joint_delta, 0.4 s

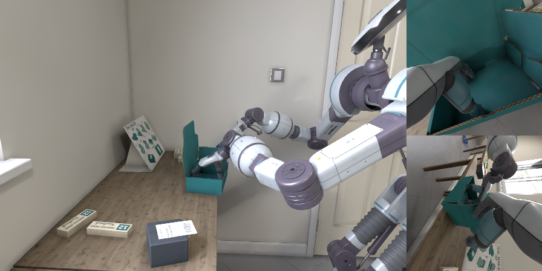R joints 17 48 16 123 71 -55 -77, 639 -416 924, 73 -18 -66, 27 96 4, 61, tips 21 17 154, 30 99 154, 6 98 155. L joints 86 11 -79 92 26 -76 71, 726 -217 803, 0 -9 -100, -99 17 -2, 97, tips 22 -1 154, 30 -117 155, 6 -118 154. Torso joints 440. Base. Camera 794 1027 1333, -3 -97 -24, -100 3 1

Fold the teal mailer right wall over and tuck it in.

R553428447523383463725501t500500500i500501501m500502500 L496501498496501507499502t500502500i500500500m500500500 B500500500
